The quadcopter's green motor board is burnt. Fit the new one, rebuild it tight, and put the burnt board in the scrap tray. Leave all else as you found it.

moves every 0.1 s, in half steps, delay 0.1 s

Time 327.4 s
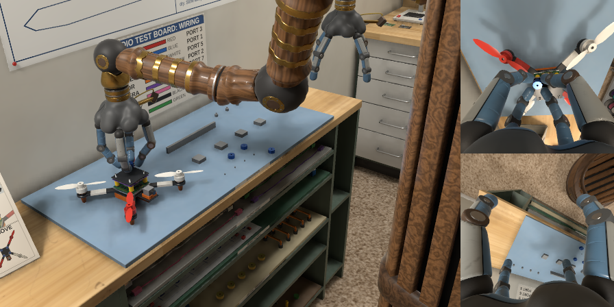C529 R581635619500600500417500444195t500390679i609500679m500609679r391500679e670576565 L429661527500600501597499526028t500523678i524500679m500476679r476500679e525593487

L500498496498392500500e515462558
L500498498500392500500
L500498498500392500500
L500498498498392500500
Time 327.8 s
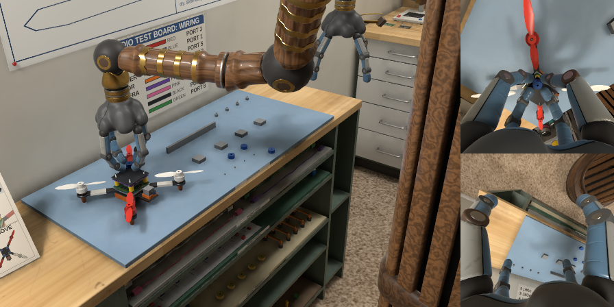C529 R581635619500600500417500444195t500390679i609500679m500609679r391500679e670576565 L429661527500600501546499589028t500523678i524500679m500476679r476500679e529585498

L500498498498394500500
L500498498498394500500
L498498498498392500500
L498498498498392500500
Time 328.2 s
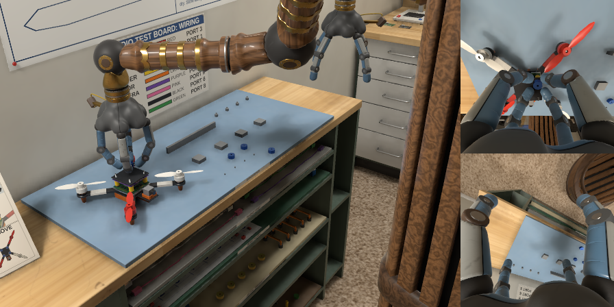C529 R581635619500600500417500444195t500390679i609500679m500609679r391500679e670576565 L429661527501600501477499597028t500523678i524500679m500476679r476500679e530578506

L500498498498392500500
L500498498498394500500
L498498496498396500500
L498498496500418500500t500496500i495500500m500505500r504500500e489458531
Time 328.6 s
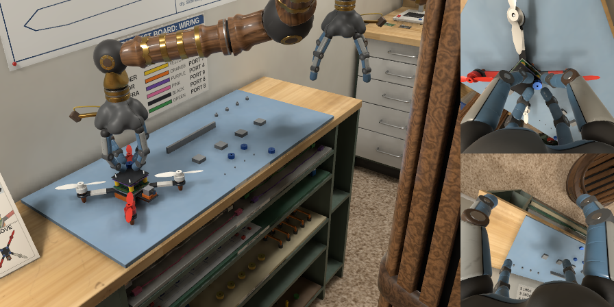C529 R581635619500600500417500444195t500390679i609500679m500609679r391500679e670576565 L429661527501600501413500549028t500523678i524500679m500476679r476500679e529567516

L500498498500458502500
L500498498498486502500t500496500i495500500m500505500r505500500
Lt500496500i495500500m500506500r505500500
L500498498t500496500i495500500m500503500r505500500
